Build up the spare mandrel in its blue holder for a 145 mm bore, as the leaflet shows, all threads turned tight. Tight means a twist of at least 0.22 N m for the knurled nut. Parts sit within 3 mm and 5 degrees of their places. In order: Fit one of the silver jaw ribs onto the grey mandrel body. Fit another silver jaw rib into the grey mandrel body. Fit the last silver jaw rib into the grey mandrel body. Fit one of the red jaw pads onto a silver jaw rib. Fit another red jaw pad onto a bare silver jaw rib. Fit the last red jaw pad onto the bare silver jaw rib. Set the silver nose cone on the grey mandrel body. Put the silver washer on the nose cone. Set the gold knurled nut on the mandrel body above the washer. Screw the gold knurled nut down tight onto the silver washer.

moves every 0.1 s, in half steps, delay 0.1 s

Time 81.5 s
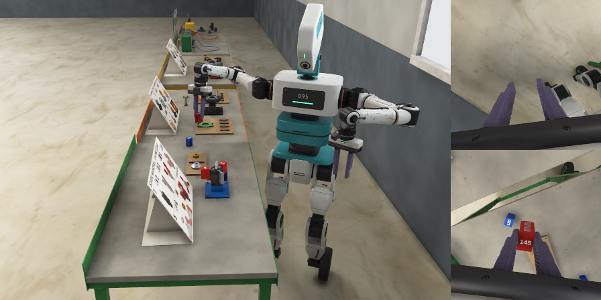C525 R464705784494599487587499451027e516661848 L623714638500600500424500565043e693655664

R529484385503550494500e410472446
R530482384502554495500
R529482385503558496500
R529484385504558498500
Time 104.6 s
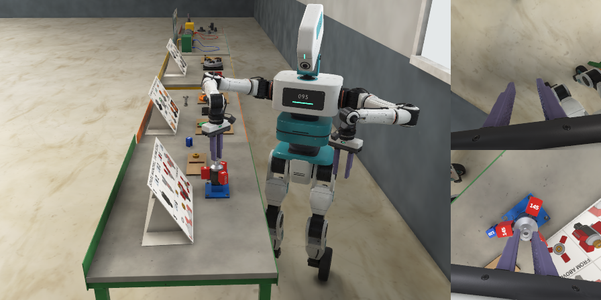C525 R490707662500600500429500429023e482640737 L623714638500600500424500565043e693655665

hold
R501502502
R500504500
R500508500503500501500
R500510500
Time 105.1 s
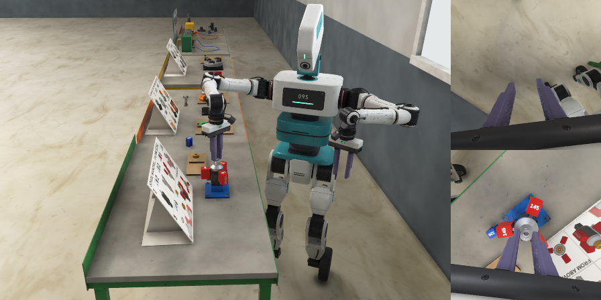C525 R490707662501600500429500429023e482641737 L623714638500600500424500565043e693655665

R500510500500500500500
R500510500
R500510500
R500510500
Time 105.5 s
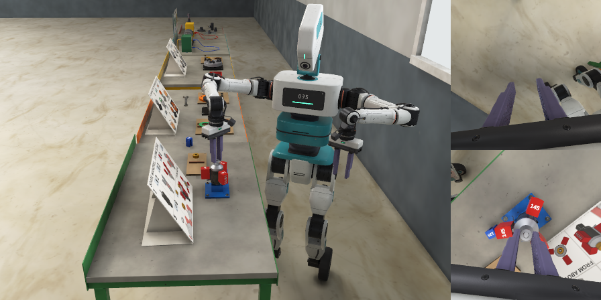C525 R490710663500600501429501429023e482641737 L623714638500600500424500565043e693655665

R500510500
R500512500
R500512500
R500510500
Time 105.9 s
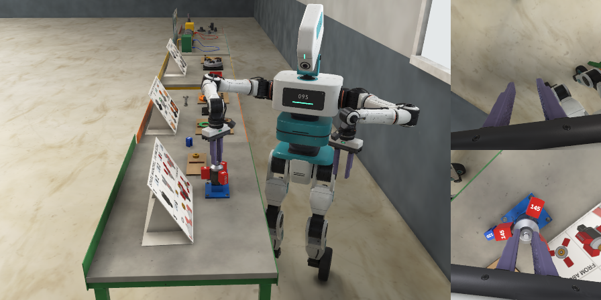C525 R490712662500600501429501429023e481642737 L623714638500600500424500565043e693655665

hold
hold
R500502500500500500516
hold
hold
